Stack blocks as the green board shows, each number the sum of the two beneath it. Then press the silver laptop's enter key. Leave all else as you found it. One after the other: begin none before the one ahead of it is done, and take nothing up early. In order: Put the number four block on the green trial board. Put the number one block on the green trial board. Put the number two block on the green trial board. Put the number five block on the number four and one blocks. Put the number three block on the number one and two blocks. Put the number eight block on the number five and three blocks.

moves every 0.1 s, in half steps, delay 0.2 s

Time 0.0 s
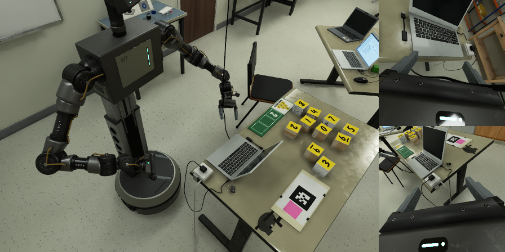C547 R473757414587547514517498401110e350719400 L564782523509552415414461467110e507721610

hold
R484502492500504500500 L499498516
R461504480501510503500 L496498540
R430506466500516504500 L492496566
R407508456500522504500 L489496578
R392510450499526506500 L491496584
R390512446500526507500 L491496584
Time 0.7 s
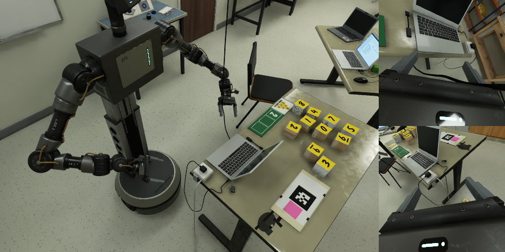C547 R464758409587549507509499400110e343716400 L563781532509552415414461467110e506719615

R391512444500526507500 L493496583
R394512444501526506500 L493496583
R391512444501528506500 L493496583
R390512446501528506500 L491494584501498498500e481472535
R389512448501528506500 L489488583504492493500e460474541
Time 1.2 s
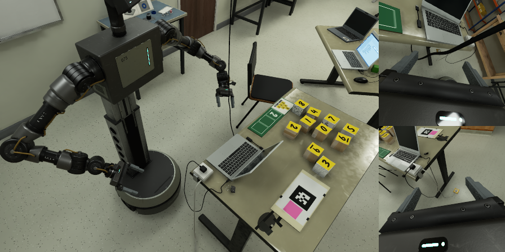C547 R437760396583554489487499401110e323698401 L561780553509552415414461467110e503711625

R390512446501526506500 L483480584509486489500e436474550
R388512445503526507500 L481472576512480484500
R387514444503528507500 L481466566516474482500
R387514447503528507500e508434468 L479462557520472479500
R389514448501528506500e528438451 L481460554522470480500
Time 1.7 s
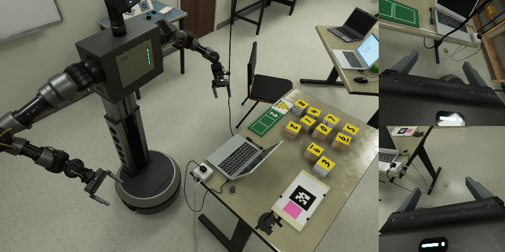C547 R410763383576559472466500406110e314678400 L558776573523556420415471456110e491703636

R392512447501526506500e540448447 L482462552522470480500
R398510448501526506500e533464462 L484464549521472482500
R416508457501522506500e524478477 L486470541517478487500
R437506468502516504500 L488478530512484491500e444500498
R464504482501510503500 L494488517508490495500e464508494
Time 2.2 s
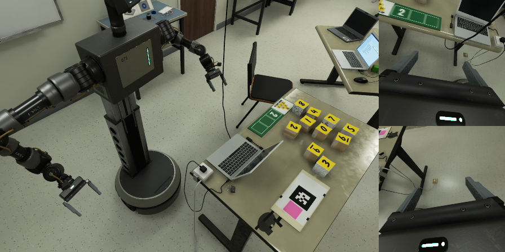C547 R383766370566563459446500416110e320664389 L553766586549563440426495433110e465699644

R484502492 L497496508
hold
R500500500
hold
hold
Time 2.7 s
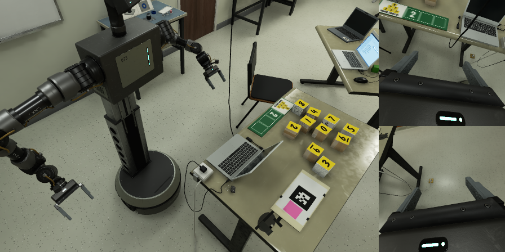C547 R377766367562564455441500419110e322662387 L552764589555565447430500428110e457699644

hold
hold
hold
hold
hold
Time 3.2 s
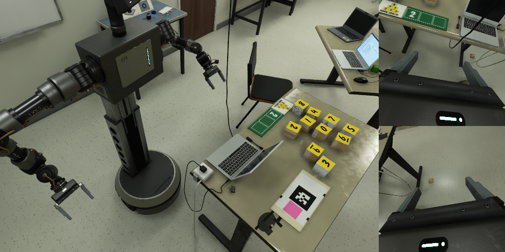C547 R377766367562564455441500419110e322662388 L552764589555564446430500428110e457699644

hold
hold
hold
hold
hold
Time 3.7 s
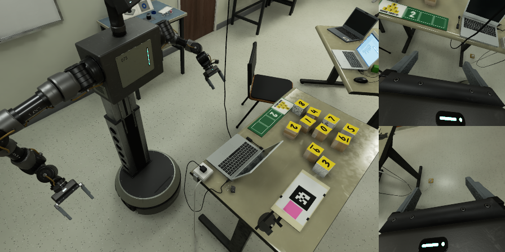C547 R377766367562564455441500419110e322662388 L552764589555564446430500428110e457699644

hold
hold
hold
hold
hold
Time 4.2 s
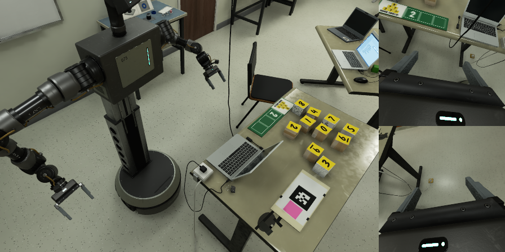C547 R377766367562564455441500419110e322662388 L552764589555564446430500428110e457699644

hold
hold
hold
hold
hold
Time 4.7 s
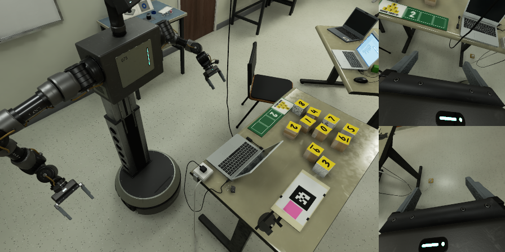C547 R377766367562564455441500419110e322662388 L552764589555564446430500428110e457699644

hold
hold
B496500504
B488500511
B478500522
R498498503 L494498506 B468499533
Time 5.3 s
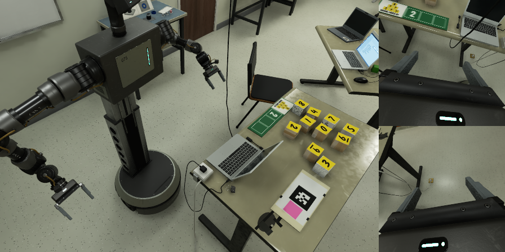C547 R377766367562564455442500419110e322662388 L552764590555565447430500428110e457699644

B458498542
B449498550
L496500502 B442497555
B437496562
R500500500 B432496567
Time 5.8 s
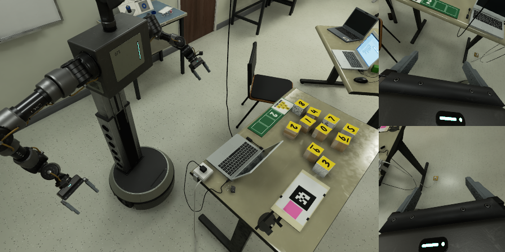C547 R382766376568564464454500411110e324662388 L524764621562565455441500419110e427699659

R500500500 L497498501 B429496568
B426495571
B427495572
L498498499 B429495569
B432496566
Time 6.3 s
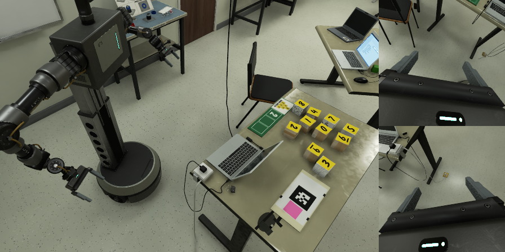C547 R389766393574564482476500403110e328663390 L465764665571564471462500407110e365699678

B437496561
B443497554
B451497548
R501502498 B460498539
L506502499 B468498531
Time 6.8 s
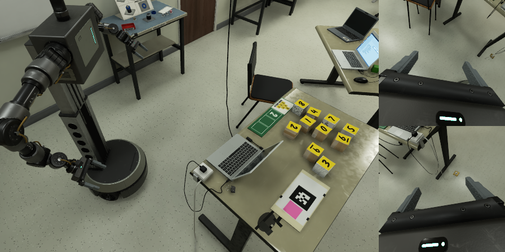C547 R390766408577564499498500400110e332663393 L405764691576564487484500401110e301699681

L508500498 B479499518
R503500499 B489499509
R501502498 L508500498 B497499505
B500499509
B501499518
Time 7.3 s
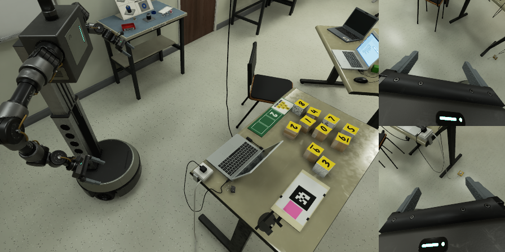C547 R388766413577564505506500400110e333663394 L382763696576564493491500400110e275699678

B500499526
R499498502 L494500501 B500499533
B500499538
B500499545
B500499552
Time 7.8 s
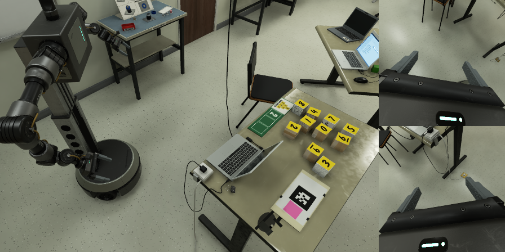C547 R399766419576564511514500401110e343663395 L371764701576564499499500400110e267699675

B500499558
R502500501 L497500501 B501499563
B501499568
B501499573
B500499577
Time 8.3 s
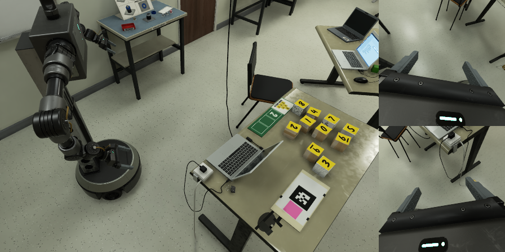C547 R424767438572564525533500406110e371663403 L341764709575564514519500402110e245699664

B500499580
B500499583
R499498502 B501499586
B501499590
L499500502 B501499590
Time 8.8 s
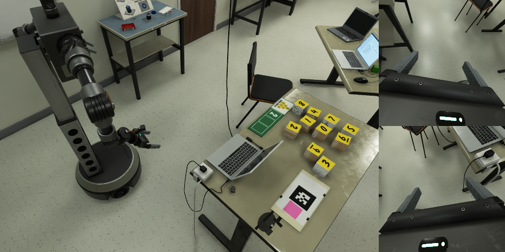C547 R452767473562564544558500419110e410663424 L296764709568564535545500411110e217699640

B501499590
B501499590
B501499588
R500500500 B501499589
B501499586
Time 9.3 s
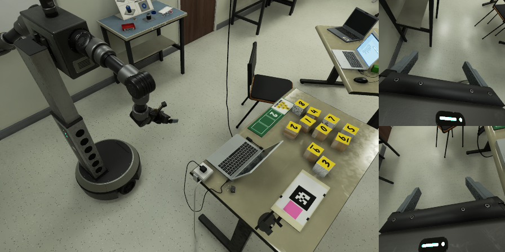C547 R470766520545564562581500441110e446662460 L248764695554564554571500430110e195698605

B501499583
B501499579
B501499576
B501499572
R501500498 L502500501 B501498566
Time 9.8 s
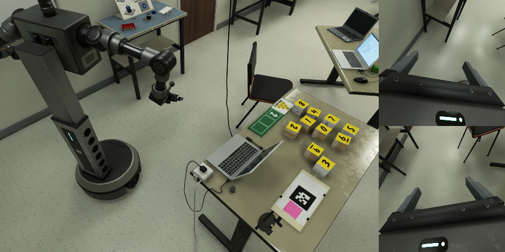C547 R473766566525564572594500467110e468663502 L209764669536564568588500453110e185698567

R501500498 B501498560
B501498555
B501498548
R499500497 B501498541
L502500501 B501498534
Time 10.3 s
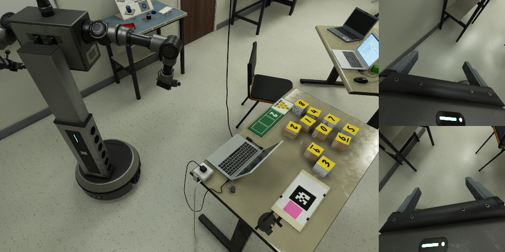C547 R466766600509564576599500488110e475662539 L187764643520564574597500474110e185699537

B500498527
B500498521
L500500500 B500498512
R502500497 L501500503
L501500503
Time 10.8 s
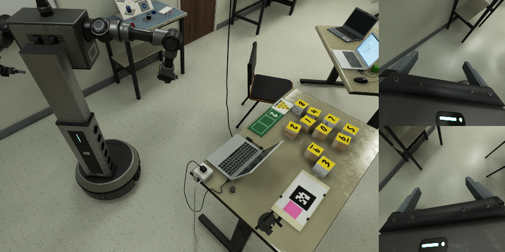C547 R461766615501564577600500499110e476663557 L178764630512564576599500484110e188699521

hold
hold
L504500500 B500500500
L524500503
L550498510500498500500
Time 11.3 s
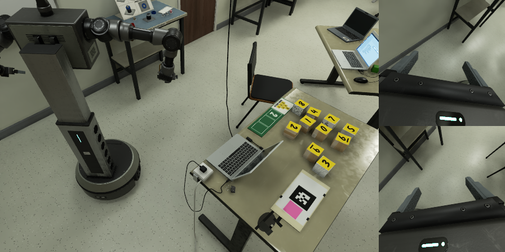C547 R461767616501564577600500499110e476662559 L178764629512564576599500485110e188699521

L579496516500496500500
L599496519500494500500
L609496518
L609496518500496500500
L608496520500496500500
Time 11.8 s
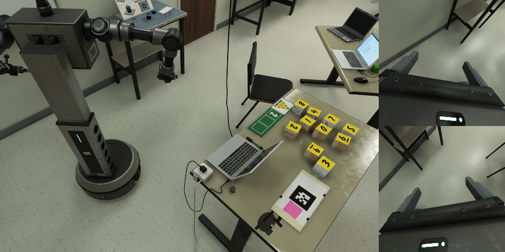C547 R461766616501564577600500499110e476662559 L195763633509564576599500488110e194704519

L609496521500494500500
L609496521500494500500
L609496521
L603496519500496500500
L593496517
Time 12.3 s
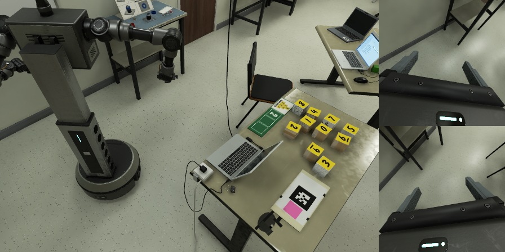C547 R461766616501564577600500499110e476662559 L222762638506565576600500492110e210718520

L570498513501498498500
L547500508501498498500
L524500503
hold
hold
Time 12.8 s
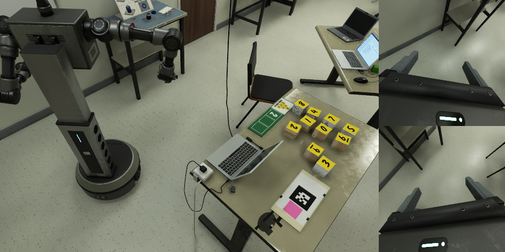C547 R461767616501564577600500499110e476662559 L240762641504564577600500494110e234730522

hold
hold
hold
B502500498
B505500495
B509500492
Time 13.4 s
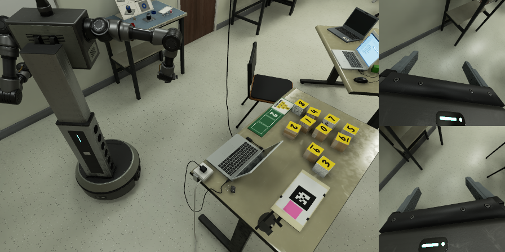C547 R461767616501564577600500499110e476663559 L241762641504564577600500495110e236731522

B513500489
B517500486
B521500483
B525500480
R500500500 B529500476
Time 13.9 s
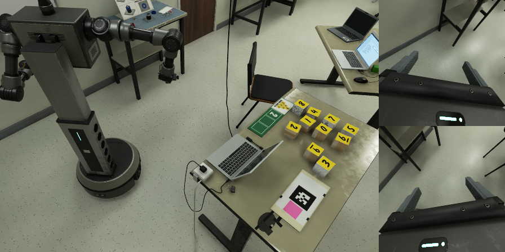C547 R464766614504564577600500495110e476663557 L245762649508564576600500490110e235731531

L501500503 B533500472
B536499468
B539499464
B542499461
R501500498 B546499459
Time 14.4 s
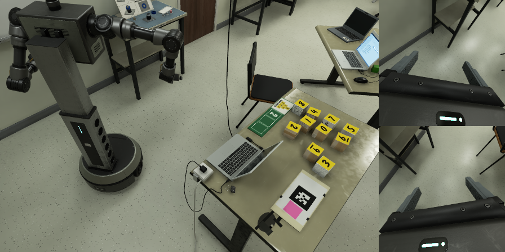C547 R471766614512564576599500485110e478662556 L257762671516564575598500480110e235731555

B549499453
B552498450
B555498445
L502500501 B558498443
B561497440
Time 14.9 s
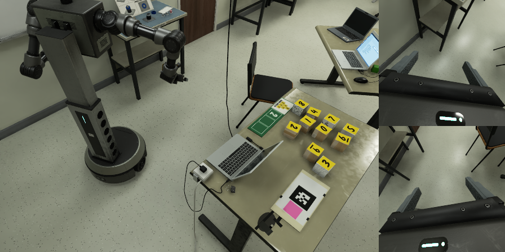C547 R482766612524564573595500469110e479662553 L280762703527564572594500465110e240731591

B564497436
R501502498 B566496433
B568496432
B570496430
B572495430
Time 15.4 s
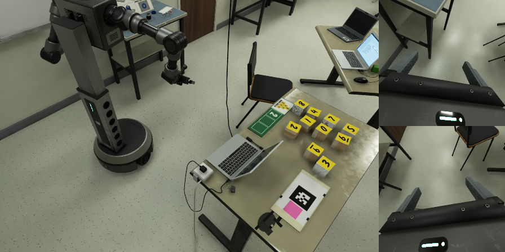C547 R496766606539564566586500449110e481662549 L318762738542564564584500445110e255731638

L503500499 B573495427
B576494424
B577495425
B578494424
B579494423
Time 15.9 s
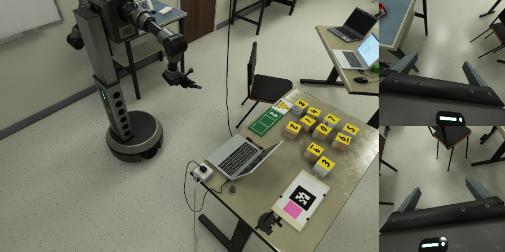C547 R510766594555564554570500429110e481662544 L372762768557564551567500426110e286731687

B580494421
B580494422
B582494420
B581493420
B581493421
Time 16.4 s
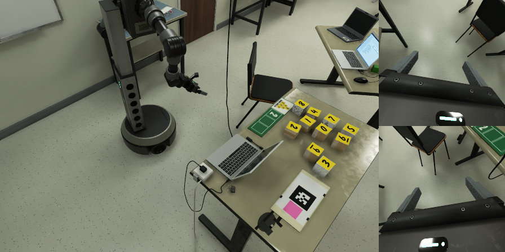C547 R521766579567564537548500412110e480662538 L437762784569564533544500410110e332731730

B581493420
B581494424
B581494423
B579494424
B577494425
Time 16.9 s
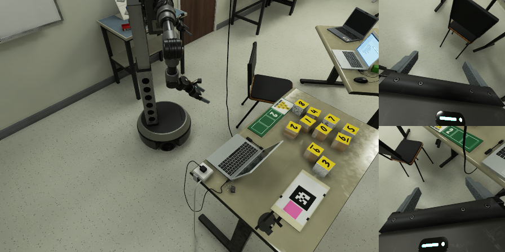C547 R528766560575564516521500402110e476662533 L507762780576564512516500401110e390731759

B577494427
B576494428
B574495430
B572495433
B571495434
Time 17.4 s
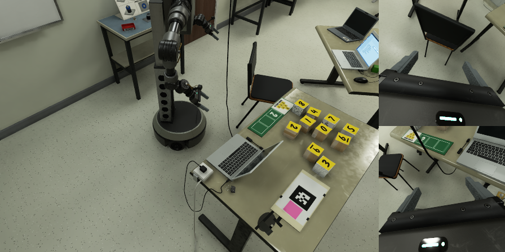C547 R529766541576564494493500400110e472662529 L569762758576564491488500401110e452731770

B568496435
B566496439
B564496441
B562497442
B560497445
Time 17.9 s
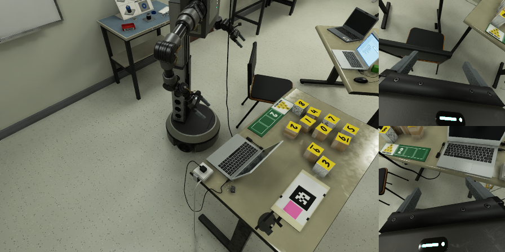C547 R527766524573564476469500405110e468662527 L618762725571564472464500407110e507731765

B555497448
B552498450
B550498454
B547498457
R502500501 B544498458
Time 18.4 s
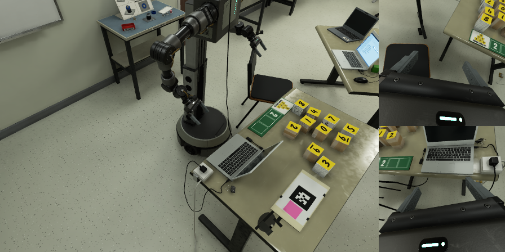C547 R521767511567564463451500413110e464662525 L650762692565564459447500415110e551731751

B540499463
B537499466
L498498503 B533499470
B529499473
B525500477
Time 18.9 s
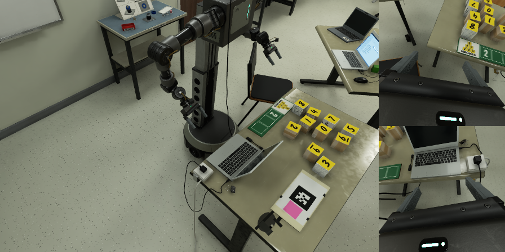C547 R516767502560564453439500421110e461663525 L670762661558564450435500424110e581731735

B521500481
B518500483
R501500498 B514500485
L499500502 B511500488
R500498500 B507500492
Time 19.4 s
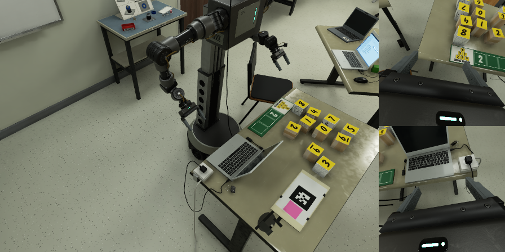C547 R512767497556564447431500427110e460663524 L681762640553564445428500431110e597731724

hold
hold
hold
hold
hold
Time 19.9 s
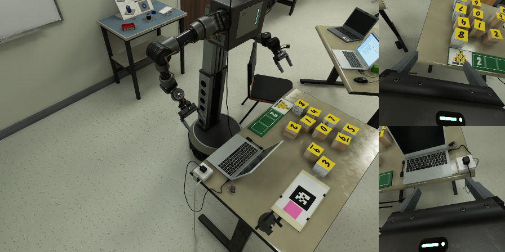C547 R511766495555564446430500429110e460662524 L683762635552564444427500432110e601731721

hold
hold
hold
hold
B501500497
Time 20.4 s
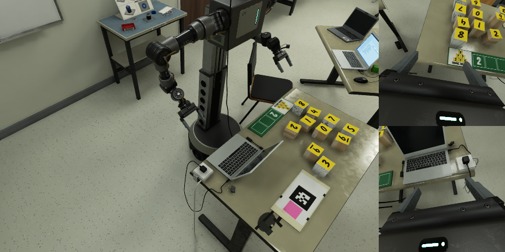C547 R511767495554564446430500429110e460662524 L682762635552564444426500432110e601731721

B504500488
B509500475
R500500500 B513500462
R498500499 L500500496 B517499451
B520499441
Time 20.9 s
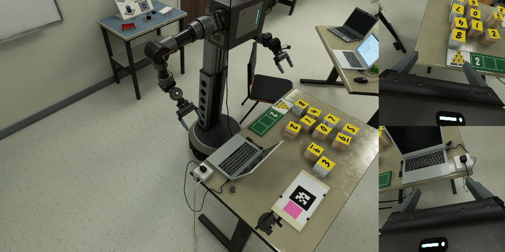C547 R507766496553564444427500431110e457662527 L683762631550564442424500435110e604731719

R497502501 B523499434
B526498427
L501500498 B527498421
R500500500 B528498420
B528498420
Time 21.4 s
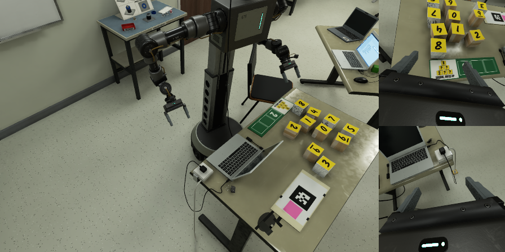C547 R486766503541564435416500446110e441662545 L684762601538564433413500450110e626731700

B527498421
B525498424
B523498431
B520499440
B518499448
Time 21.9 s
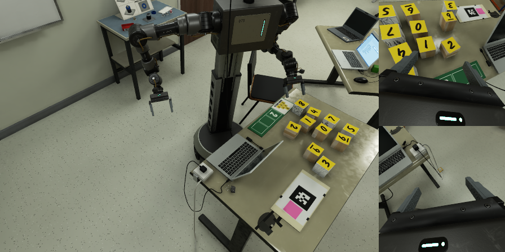C547 R455766522519564426403500475110e426662573 L674762554516564425402500479110e648731669

R501500498 B514499460
L501500503 B510499471
B505500485
R503498499 L502500504
hold
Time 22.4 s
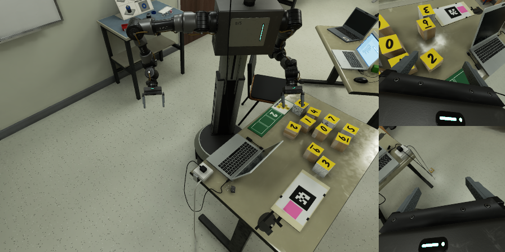C547 R442767536507564424400500491110e421662591 L663762530503564424400500496110e656731649

hold
hold
L500500500
hold
hold
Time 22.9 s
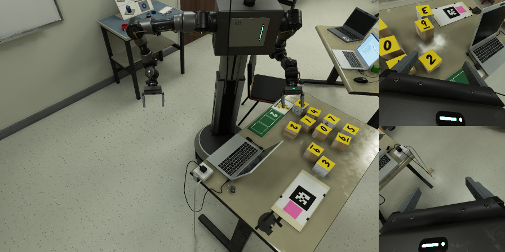C547 R441766536506564424400500492110e421662592 L663762530502564423400500497110e657731648

L505500503500498500481
L527498514500492500500
L551496527502482501500
L580492545503472499500
L599492557503466499500
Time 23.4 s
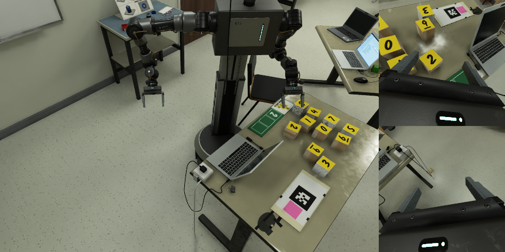C547 R441766536506564424400500492110e421662592 L664762531504564423400500495102e657730649

L607492562503464499500
L610490561502462501500
L610490561502460501500
L607496562503460502500
L598512558504460500500
